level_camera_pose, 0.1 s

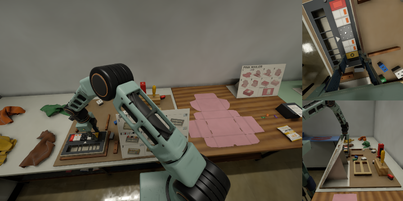R -366 694 352, 0 100 0, -9 0 100, 43. Base. Camera 780, 0 72 69, 100 0 0
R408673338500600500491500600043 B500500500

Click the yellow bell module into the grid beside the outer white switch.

R408675338500600500491500600034
